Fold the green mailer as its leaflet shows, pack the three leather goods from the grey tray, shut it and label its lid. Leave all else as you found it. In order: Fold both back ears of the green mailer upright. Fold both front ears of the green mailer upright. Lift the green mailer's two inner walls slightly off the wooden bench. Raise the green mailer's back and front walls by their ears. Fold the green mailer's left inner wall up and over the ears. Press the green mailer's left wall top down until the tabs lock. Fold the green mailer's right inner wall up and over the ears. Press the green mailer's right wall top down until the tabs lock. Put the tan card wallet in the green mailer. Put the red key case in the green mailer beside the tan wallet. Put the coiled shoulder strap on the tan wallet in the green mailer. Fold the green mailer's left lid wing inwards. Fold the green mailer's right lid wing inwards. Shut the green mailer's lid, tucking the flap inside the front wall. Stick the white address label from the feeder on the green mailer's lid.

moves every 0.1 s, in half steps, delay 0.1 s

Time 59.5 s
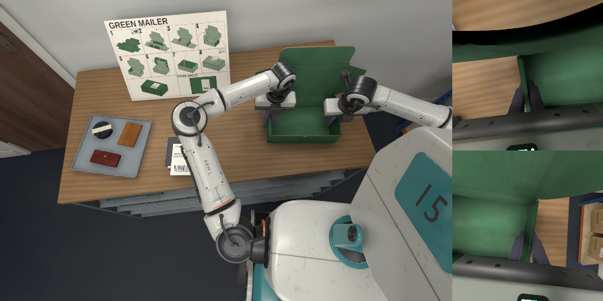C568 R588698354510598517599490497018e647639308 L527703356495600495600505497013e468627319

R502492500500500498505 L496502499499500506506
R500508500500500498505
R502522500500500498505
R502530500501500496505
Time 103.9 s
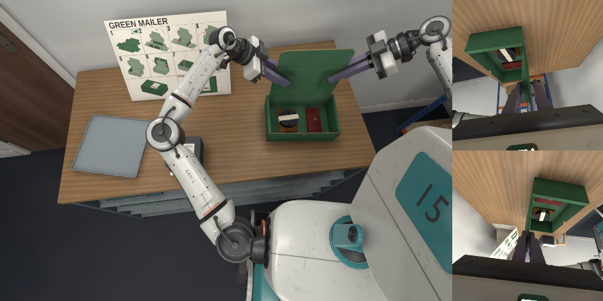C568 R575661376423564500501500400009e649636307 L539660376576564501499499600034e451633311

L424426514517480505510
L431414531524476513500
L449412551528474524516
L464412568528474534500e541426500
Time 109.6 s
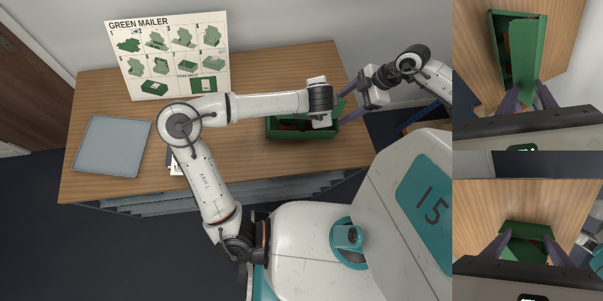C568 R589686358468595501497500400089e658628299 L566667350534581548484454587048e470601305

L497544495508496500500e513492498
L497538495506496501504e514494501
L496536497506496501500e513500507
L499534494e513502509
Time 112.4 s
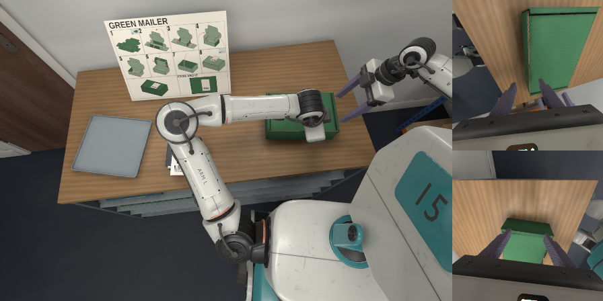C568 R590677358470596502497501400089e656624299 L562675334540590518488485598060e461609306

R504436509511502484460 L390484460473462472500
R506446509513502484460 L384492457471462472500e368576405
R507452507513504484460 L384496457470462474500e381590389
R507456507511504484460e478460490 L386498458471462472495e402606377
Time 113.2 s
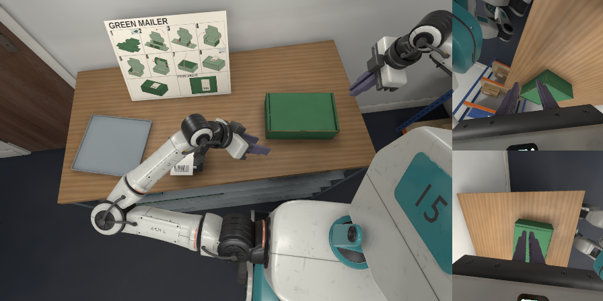C568 R591661361487598514495514401008e649612297 L515671318565574515442535574046e420646265

L381496461470462474500e515610393
L383494463470462474495e526596409
L383494463470462474500e531574424
L381494463470462474500e531552435
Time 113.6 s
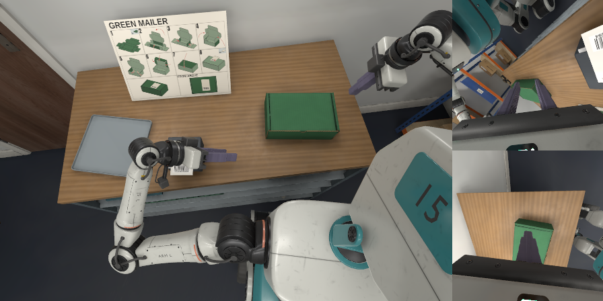C568 R591661361487598514496514401000e649612297 L486669310576561522436565541042e424675237

L381496463468462474500e526528438
L381496463468462474495e520490427
L379494464471460472500e515460421
L378494466470460474500e511446431
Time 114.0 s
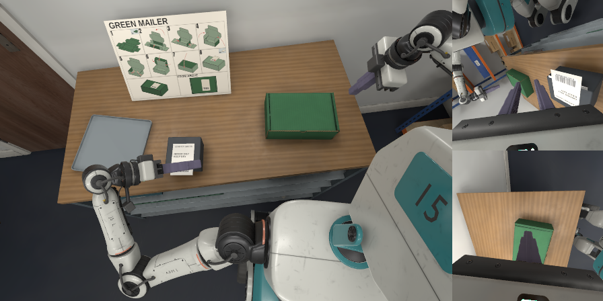C568 R591661361487598514496514401000e649612297 L463668303580552531443581511037e428677226

L378494466470462474500e508444449
L386494468472464474500e505444464
L428498480483476484500e501464482
L475502493493490497497
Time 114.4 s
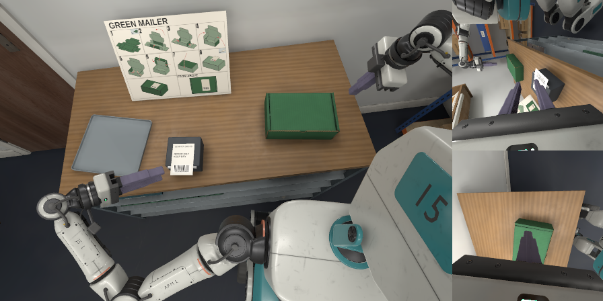C568 R591660361487598514496514401000e649612297 L438666296579543544462590480037e430665213

L496502501
hold
hold
hold
L504532503509502485500
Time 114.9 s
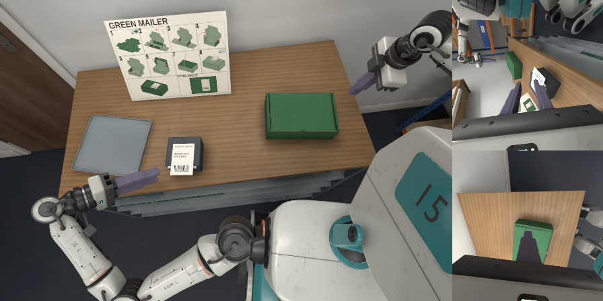C568 R591661361487598514496514401000e649612297 L438666296578544544461590479034e430664213

L505564505516502470500
L507574507519500465500
L515566509518500469500e515536495
L526546515512500478500e508508491
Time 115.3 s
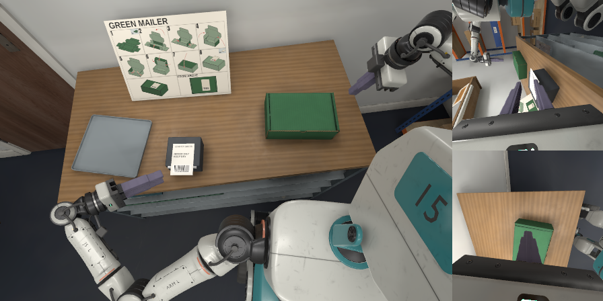C568 R591661361487598514496514401000e649612297 L439679297586522547481598489034e433674212

L533528519507500487500e504494491
L539516522503500494500e503498494
L537510521502500498500e505500493
L522506512e497480493
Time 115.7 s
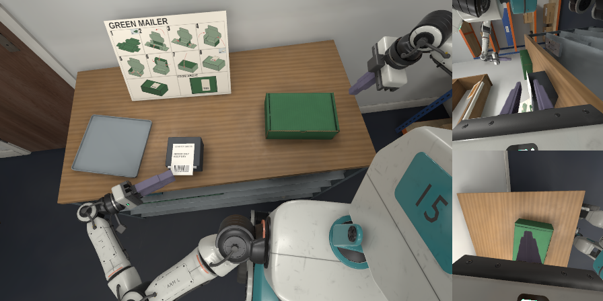C568 R591660361487598514496514401000e649612297 L446684301587511547490599494034e434673211

L507502503e489456494
Le487444495
Le485442501
Le487442504
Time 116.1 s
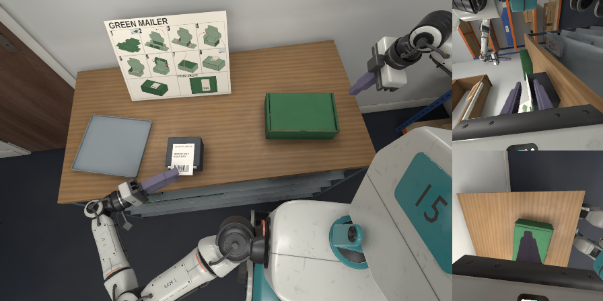C568 R591661361487598514496514401000e649612297 L449685302587511547490599495034e432666210

Le486446510
Le488448512
Le487446514
Le491444517
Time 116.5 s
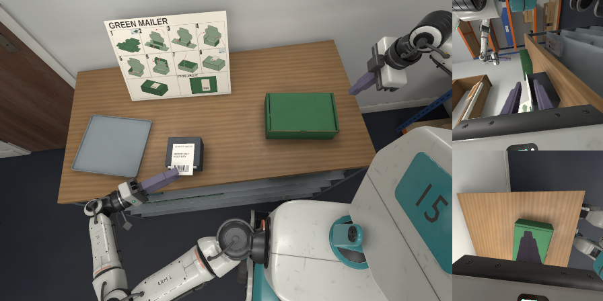C568 R591660361487598514496514401000e649612297 L448685302587511547490599495034e429651212

Le490452520
Le492452523
Le490452529
Le492454529
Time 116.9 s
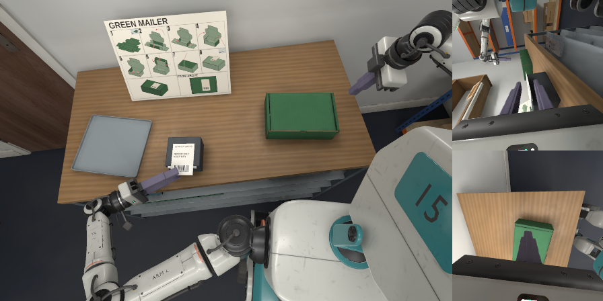C568 R591661361487598514495514401000e649612297 L448685302587511547490599495034e427642216

L500500500500500498466e494458529
Le496470522
L500500500500500500500
hold
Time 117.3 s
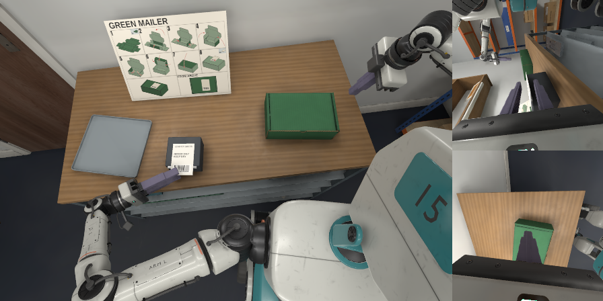C568 R591661361487598514496514401000e649612297 L448685302587510547491599495024e426634221

hold
hold
hold
L500498500
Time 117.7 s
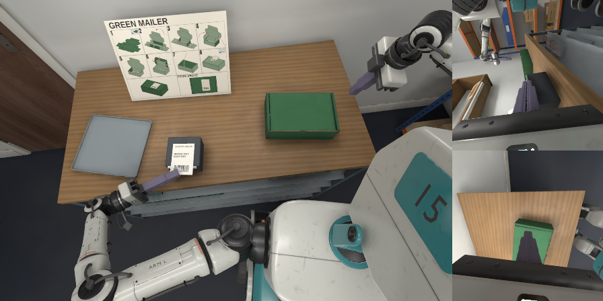C568 R591661361487598514496514401000e649612297 L448685302587510547491599495000e426634221

L500494500
L500494500
L500496498
L500492488
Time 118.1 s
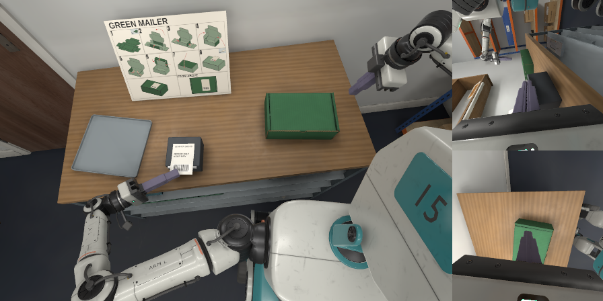C568 R591661361487598514496514401000e649612297 L449684302587510547491599495000e426634221

L501482472
L500470459
L501460453
L524458470
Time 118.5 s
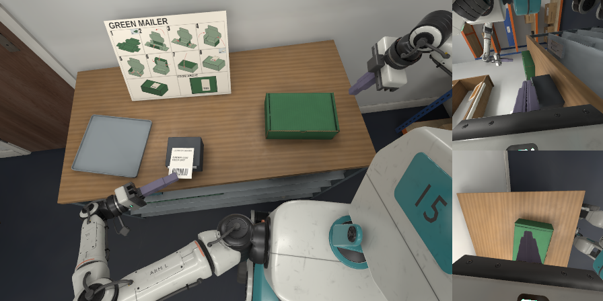C568 R591661361487598514496514401000e649612297 L448679296587511548491599495000e431629215

L559466499498500500500
L585478526
L596490543498502498500
L600498552496502497500e497482516
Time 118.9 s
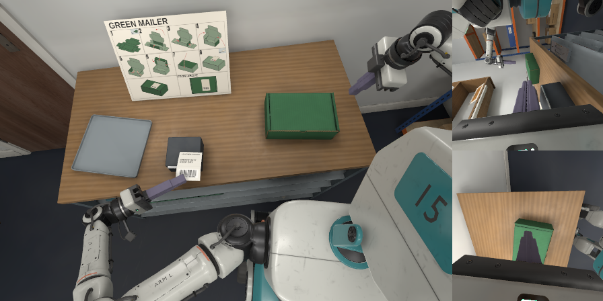C568 R591661361487598514496514401000e649612297 L462672297587511547491599494000e435624211

L601500556496500497500e491484525
L603500557
L603500557498500500500
L601500556496500499500
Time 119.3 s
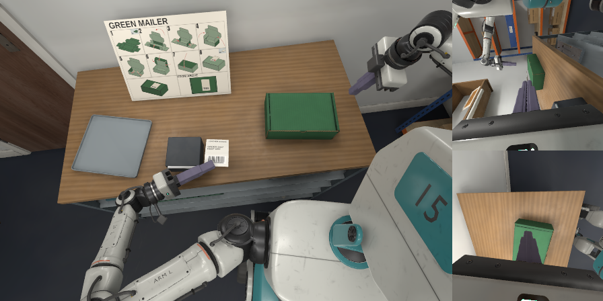C568 R591661361487598514496514401000e649612297 L482672307588511546492599492000e433622215

L601500556496498499500
R482502511 L601500556496498497500
R454504526 L602500554
R436506535 L601500556496498499500
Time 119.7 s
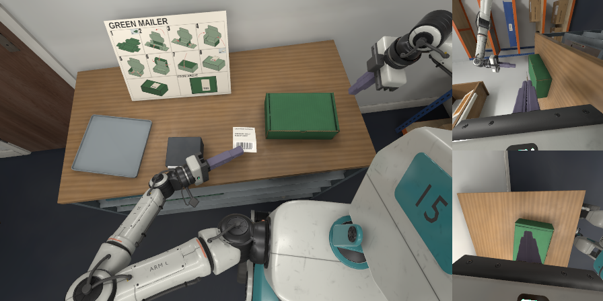C568 R590661361487598514495514401000e647612297 L505672318588511546493599489000e427628225

R432506536 L601498556
R450506527 L603498557498500500500
R477502512 L603500559496500497500
R497500504 L603500557
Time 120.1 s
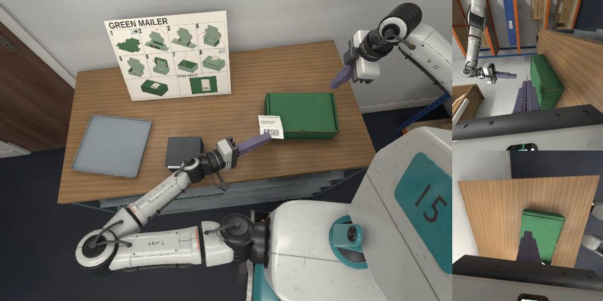C568 R577662369487598514496513401000e633613304 L527672330588512545493599487000e419641246

L603498557496498499500
L601496558e536556641
L603496559498500500500e551544638
L577498543e548528601
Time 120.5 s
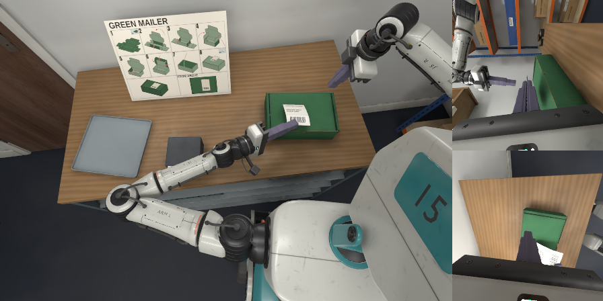C568 R576662369487598514496514401000e633613304 L552672343589512545495599485000e427659284

L535500521e526510546
Le506504509
L500500500
hold
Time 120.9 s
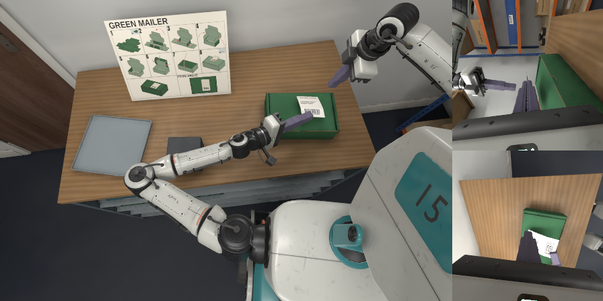C568 R576662369487598514496514401000e633613304 L559672347589512545495599484000e430660289

hold
hold
hold
hold
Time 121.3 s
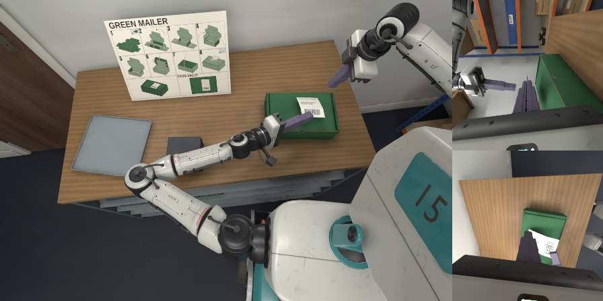C568 R577662369487598514496514401000e633613304 L560672347589512545495599484000e430660289

L500498500
hold
hold
R494504499 L500502500
R469526500 L500512500
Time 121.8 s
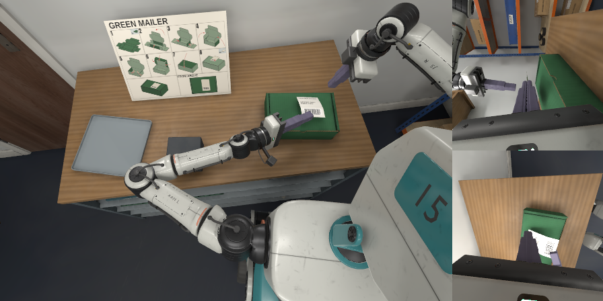C568 R576662369487598514495514401000e633613304 L560672347589512545495599484000e430660289

R441550501 L500524500
R433562501 L500528500500500498500
R441564501 L500528500
R465562499 L500528500
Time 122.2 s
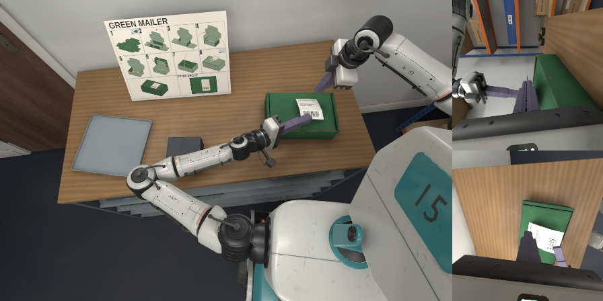C568 R566671369487598514496514401000e627617307 L560676346589511545495599484000e430664289

R486560499 L500526500500498498500
R498546500 L500516500
R500532500e506506503
R502516500 L500500500
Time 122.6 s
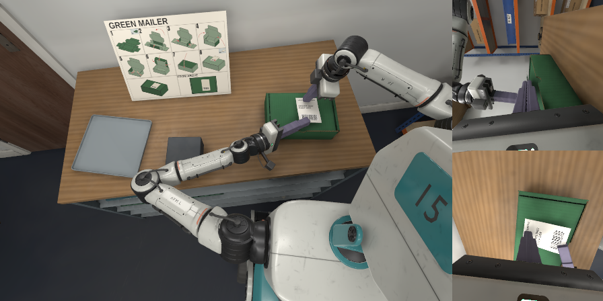C568 R561684369487598514496514401000e626622309 L560681347588510546497599485000e431670287

hold
hold
hold
R500506500 L500500498500502500510
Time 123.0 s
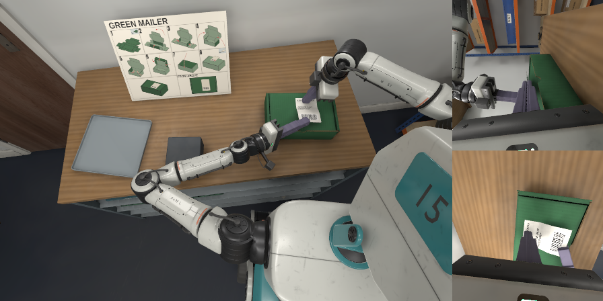C568 R561685369487598515495514401000e626622309 L560681347588510546497599485000e431670287

L496500497500502500509
L480496488
R502508500 L458494476500500500500
L444492471
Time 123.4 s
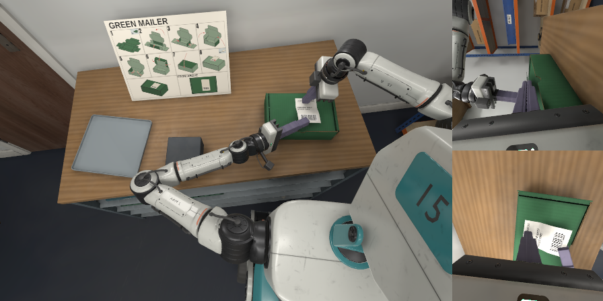C568 R561685369486598514496514401000e626622309 L558681346589510545497599484003e430669286

L450498476
L472514486
R504508501 L491528496
R504508489 L500520502
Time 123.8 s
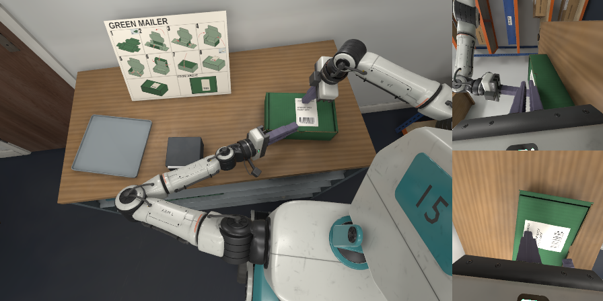C568 R561685369486598515495514401000e626622309 L548681340589510545496599485008e424665273

R503508476
R502510460 L499510504
R501510451 L499510504
R500510447
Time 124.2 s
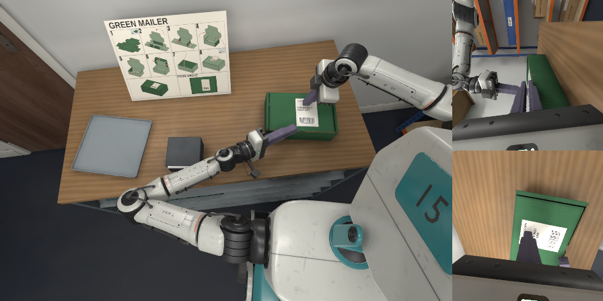C568 R561685365487598516495516401000e631619307 L548682340589509545497599485007e424667273

R498510445
R498510445
R498510445
R500510449
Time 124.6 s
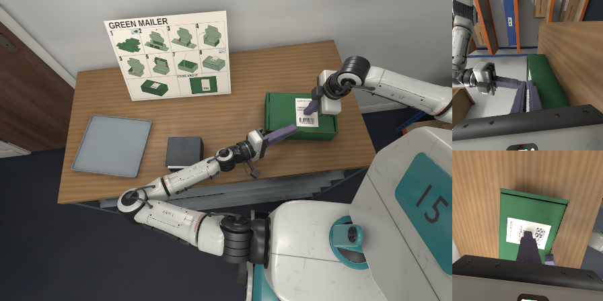C568 R561685356487598516495516401000e634618306 L548682340589509545497599485007e424667273

R499510453
R500510467
hold
hold
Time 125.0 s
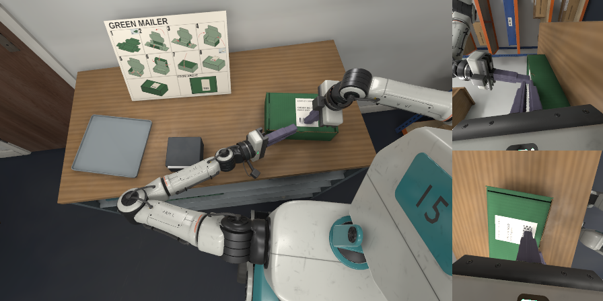C568 R561685348487598516495516401000e637616304 L548682340589509545497599485007e424668273

hold
R503496496 L497496507497500504505
R502486498 L494482511
R503476505 L493472513499500504500
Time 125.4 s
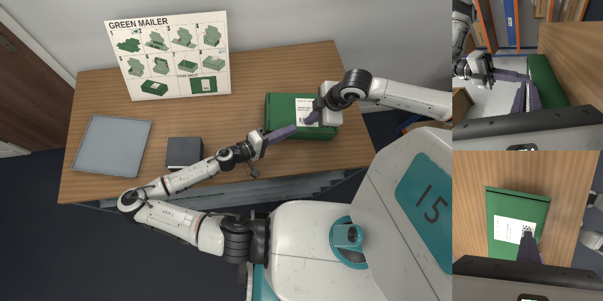C568 R561685347487598515496515401000e637616304 L548682340589510544497599485008e424666273

R503472505 L495470507
R503474507500500500512 L492470509500502502512
R505480505 L491476506499504504500
R510486502 L486482508499504504500
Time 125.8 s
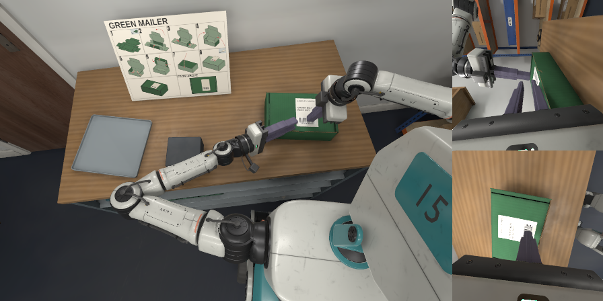C568 R562680348487598514496514401000e637614303 L547676343589512544495599484024e423657275

R514488501 L485486505499504504500
R514490501e510492492 L483488505497504504500
R514490501e510492492 L483490505497504506500
R514490503e509496494 L483490505499504506500
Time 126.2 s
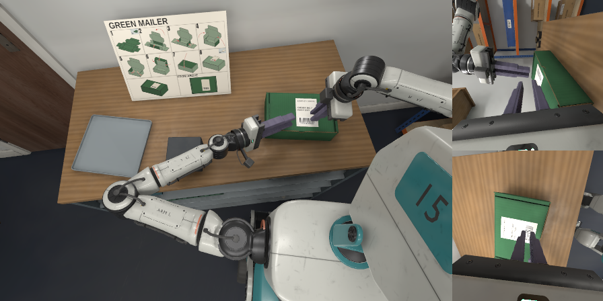C568 R565677349487598514496514401012e639613301 L543672344590515540491598483024e422649273

R514490503e509496496 L485490505499504504500
R512490502 L485490505499504504500
R512490500 L485488505499504506500
R514490501 L483490505497504506500
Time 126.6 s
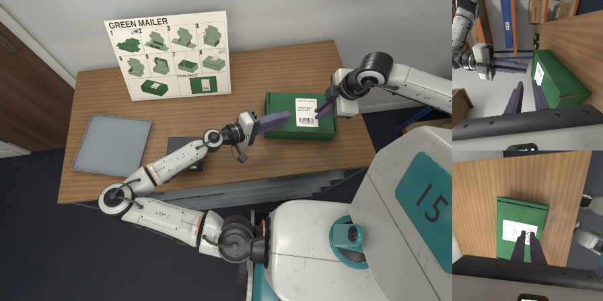C568 R568675349487598515496514401012e641612300 L540670345591519537487598483024e422647272

R514490501 L483490505497504504500
R518488501500500500513 L478486506499506506513
R544470502 L450468515497514514500
R575452504500500500525 L418448523492522523526
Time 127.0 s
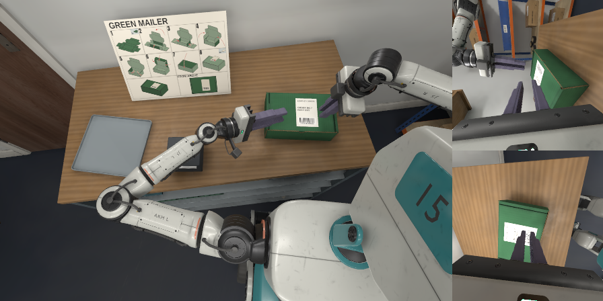C568 R572672349487598514496514401012e645611298 L535667346591524533481596482024e421646270

R587444505 L403438526490526529500
R587446505498500500530 L408440525491524527500
R589446505 L442462515495516515500
R583448504 L481486504497506506500
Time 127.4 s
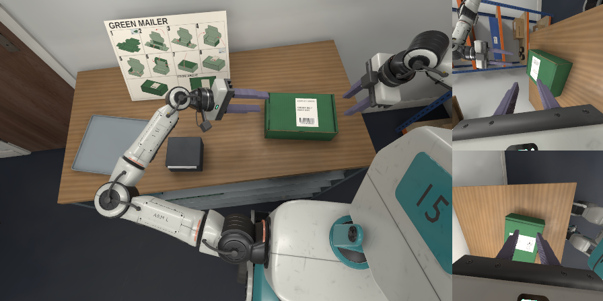C568 R590660350486598514496514401050e656611291 L515655352589543516461590481050e423640276

R551468502e518492479
R516490501
L500500500
hold
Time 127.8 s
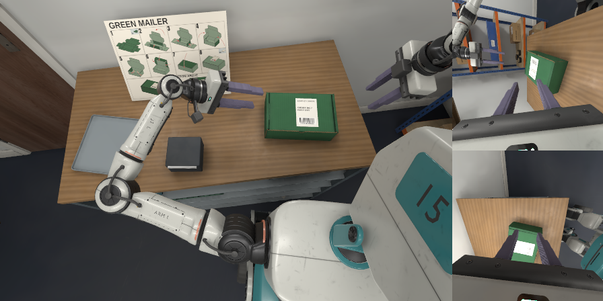C568 R599654350486598514496514401050e658610289 L514654352589544514459589480050e424640276

hold
hold
hold
hold
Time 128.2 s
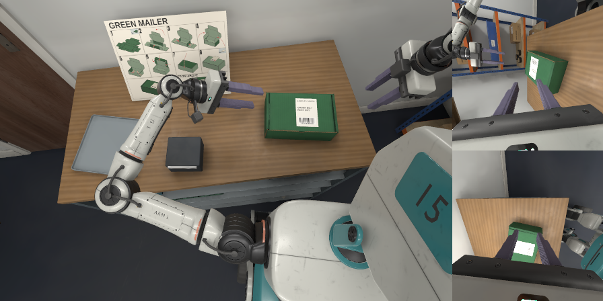C568 R599654350487598514496513401050e658610289 L514654352589544514459589481050e424640276

hold
hold
hold
hold
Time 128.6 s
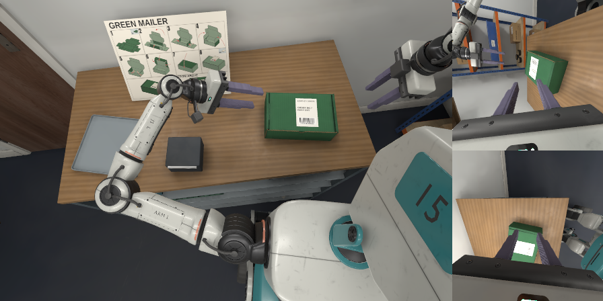C568 R599654350487598514496513401050e658610289 L514654352589544514459589481050e424640276

done
